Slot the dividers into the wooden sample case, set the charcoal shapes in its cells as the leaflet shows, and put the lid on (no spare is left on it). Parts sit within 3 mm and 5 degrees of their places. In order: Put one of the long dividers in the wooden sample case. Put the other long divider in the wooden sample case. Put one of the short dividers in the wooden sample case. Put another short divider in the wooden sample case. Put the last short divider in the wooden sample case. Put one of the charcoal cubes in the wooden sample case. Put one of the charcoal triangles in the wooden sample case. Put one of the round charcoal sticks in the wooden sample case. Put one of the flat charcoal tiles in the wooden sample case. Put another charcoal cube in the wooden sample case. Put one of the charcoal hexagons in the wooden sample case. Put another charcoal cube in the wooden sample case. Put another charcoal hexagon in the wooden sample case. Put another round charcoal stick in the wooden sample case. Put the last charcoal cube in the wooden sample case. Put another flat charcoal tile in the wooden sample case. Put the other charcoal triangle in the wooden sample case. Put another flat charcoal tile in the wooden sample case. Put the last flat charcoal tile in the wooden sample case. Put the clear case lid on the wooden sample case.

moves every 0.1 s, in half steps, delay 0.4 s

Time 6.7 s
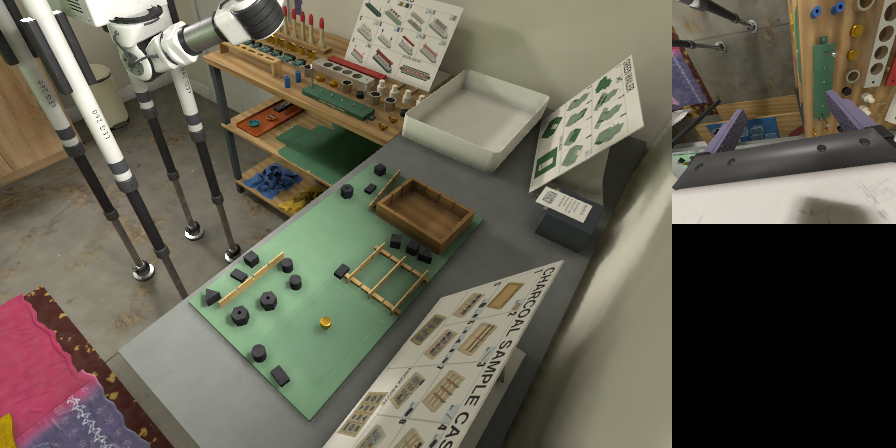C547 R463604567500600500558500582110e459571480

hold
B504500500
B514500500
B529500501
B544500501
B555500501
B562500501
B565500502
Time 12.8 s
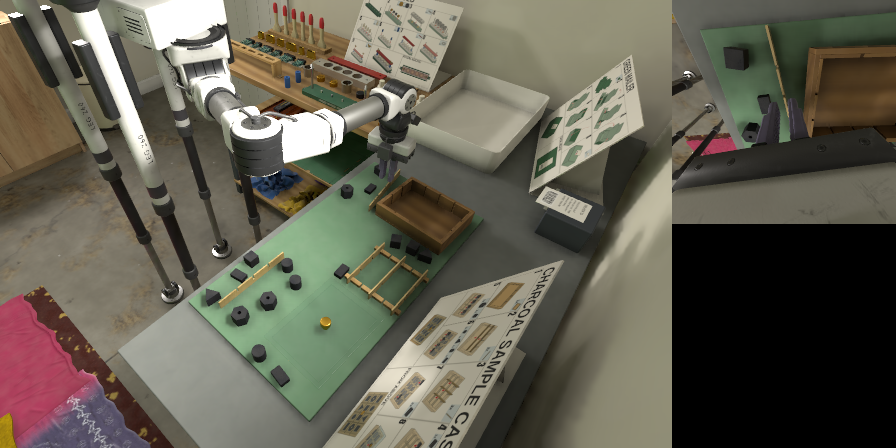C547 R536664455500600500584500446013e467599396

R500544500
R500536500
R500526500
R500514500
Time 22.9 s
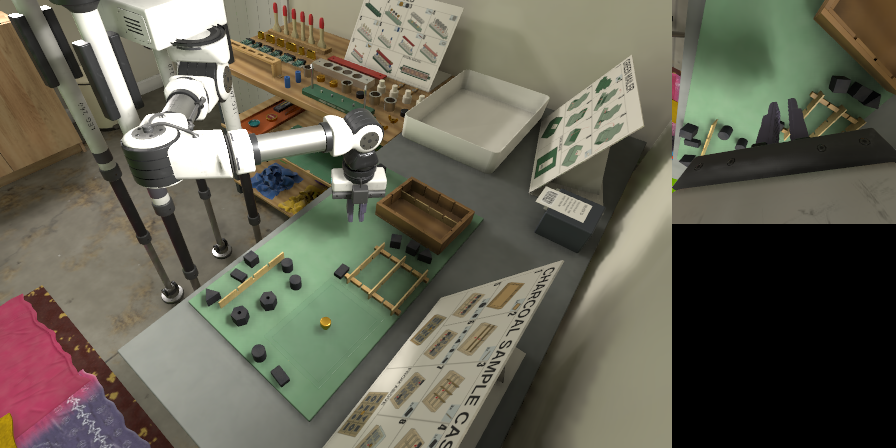C547 R511657408500600500600500503013e423597386

R403500450500538502500
R401502450500540500500
R402506452500538500500
R412516456500536500500
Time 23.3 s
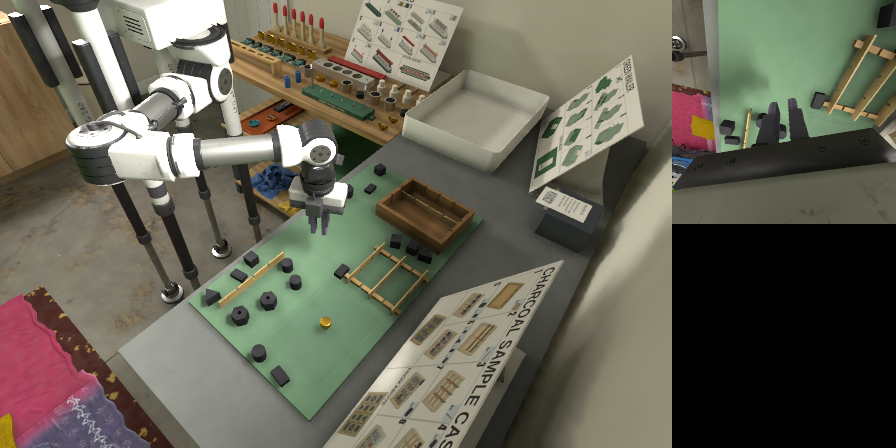C547 R491657398501600500597499475013e400598389

R428526464500532502500
R448534475500524502500
R469534484500516500500
R485522492500508500500
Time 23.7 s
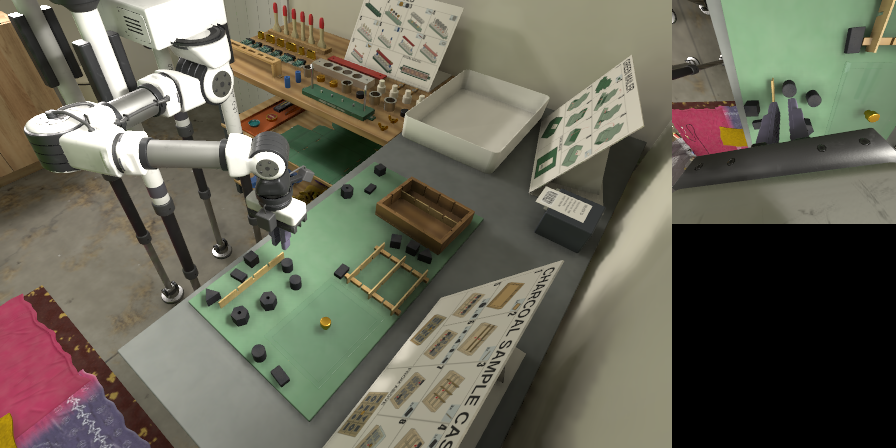C547 R471657388501600500586499449013e380597397

R495508497
hold
hold
R498504491
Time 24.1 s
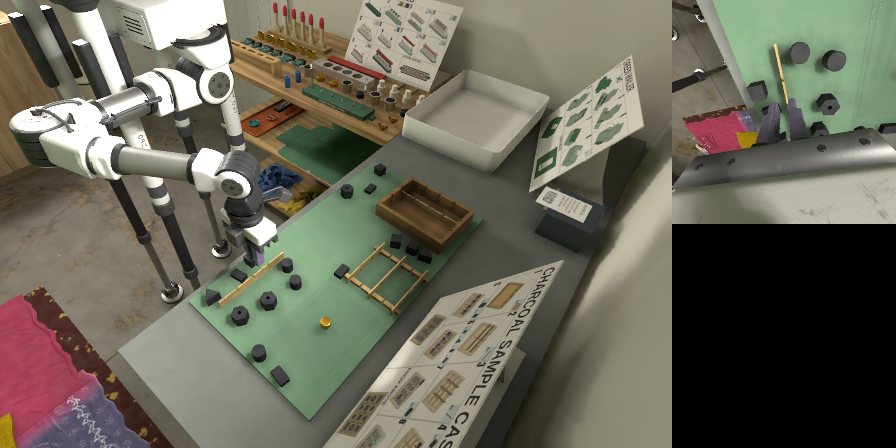C547 R460663383501600500576499435013e371600402

R494508482
R494522482
R496532491
R499526498
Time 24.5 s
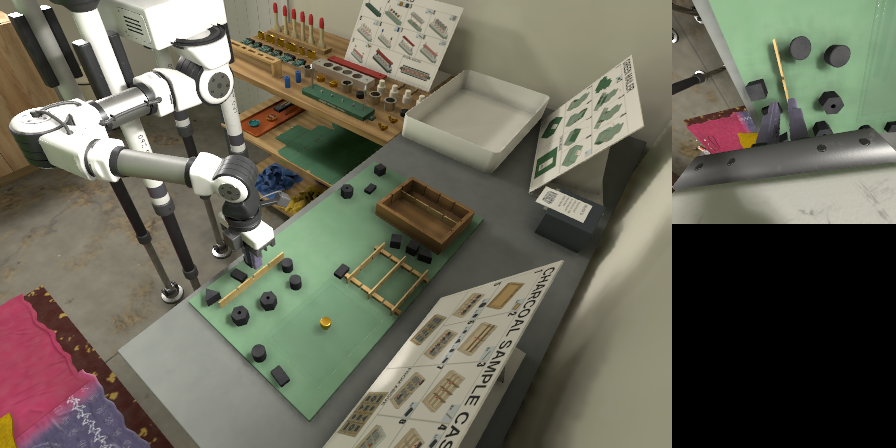C547 R459664382500600500575499434013e370600403

R500510498
hold
hold
R502512499
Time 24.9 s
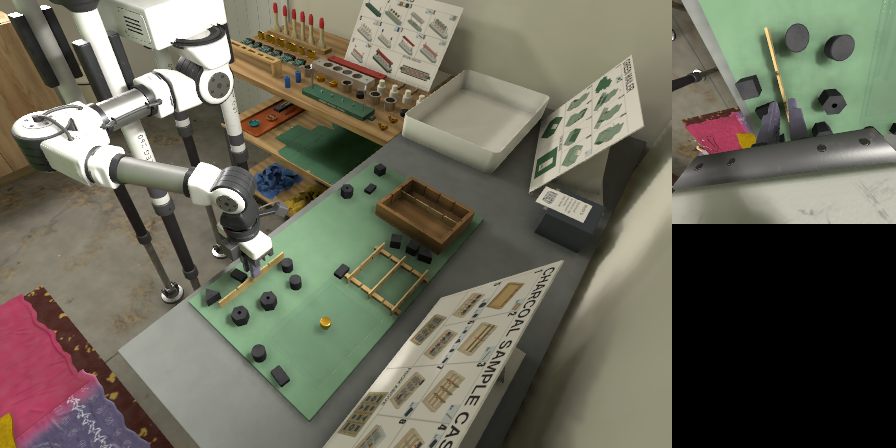C547 R458669379500600500575500434013e370602403

R505524497e503520497
R503528497
R500524498
hold
R500504500
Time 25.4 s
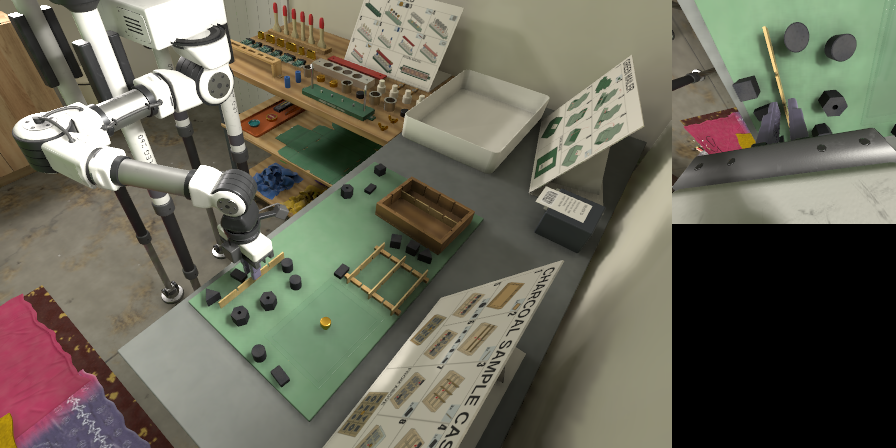C547 R458670379500600500575499434013e370603402

R500500500
hold
R500500500500500500487
hold
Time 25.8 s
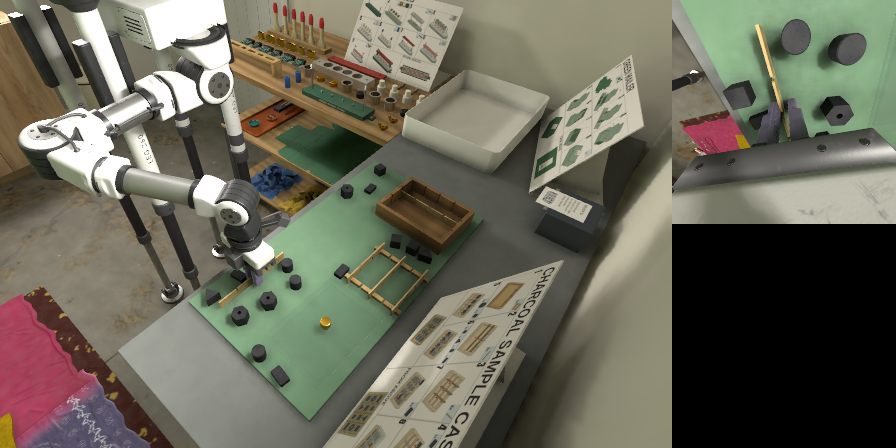C547 R459675379500600500575500434013e371607402

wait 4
R500498500
R500482500
R500464500
R500444500
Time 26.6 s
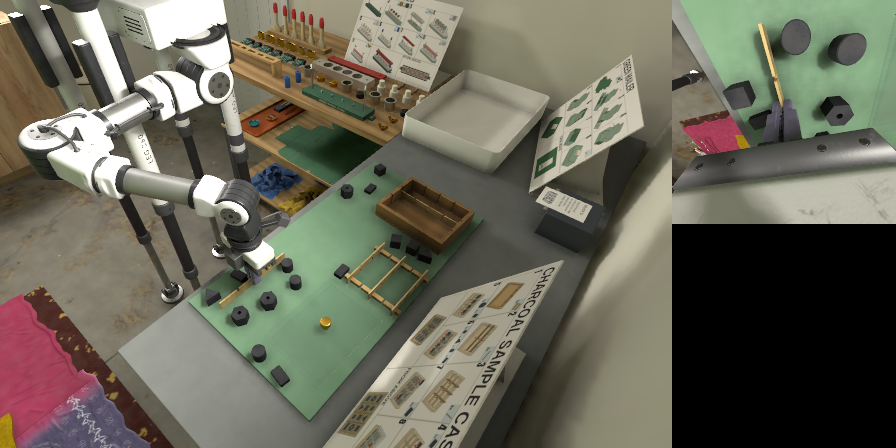C547 R459675379500600500575500434002e371607402

R503434503500498500500
R522430511500486500500
R546436523500472500500
R570454533500464502500
